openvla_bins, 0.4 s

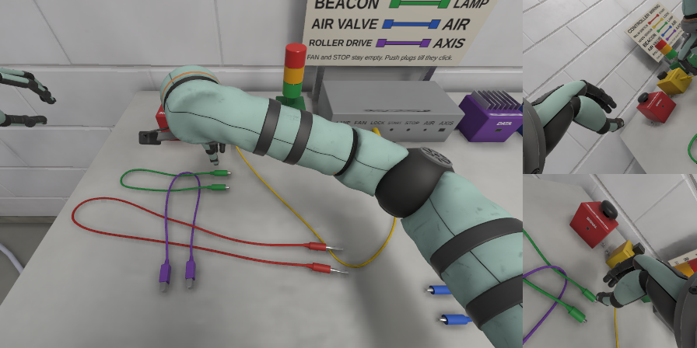R -91 -41 492, 0 66 76, 1 -76 66, 21, tips 13 23 105, 18 56 105, 3 56 105. L -345 -103 382, 28 7 96, -34 94 3, 21, tips 13 -23 105, 18 -56 105, 4 -56 105. Base. Head 0 34. Camera 409, 0 -66 -75

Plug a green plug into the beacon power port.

127 140 142 128 128 128 66 128 128 128 128 128 128 128 128 128 128 128 128 128 128 128 67 128 128 128 128 128 128 128 128 128 128 128 128 128 128
